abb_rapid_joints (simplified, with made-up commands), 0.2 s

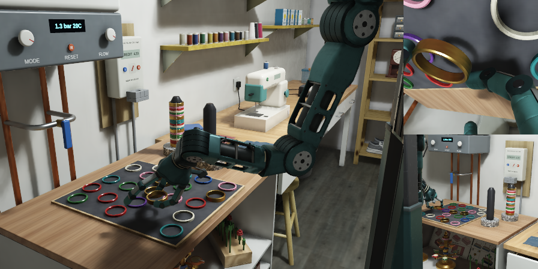R joints -29 15 94 -51 -93 -74, 542 122 54, 49 2 -87, -20 98 -9, 88, tips 0 -70 152, 2 1 147, -73 42 153. Torso joints 684. Base. Camera 224 960 523, 21 -93 -30, -98 -22 0
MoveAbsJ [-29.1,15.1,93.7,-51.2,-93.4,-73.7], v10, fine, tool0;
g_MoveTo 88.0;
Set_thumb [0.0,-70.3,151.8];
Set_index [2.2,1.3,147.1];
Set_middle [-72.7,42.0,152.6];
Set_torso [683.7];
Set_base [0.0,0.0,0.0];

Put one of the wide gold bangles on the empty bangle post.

MoveAbsJ [-23.8,12.0,106.6,-48.6,-94.7,-83.6], v300, fine, tool0;
g_MoveTo 72.5;
Set_thumb [0.0,-51.5,153.6];
Set_index [-8.2,-4.9,139.0];
Set_base [-0.1,0.0,0.0];
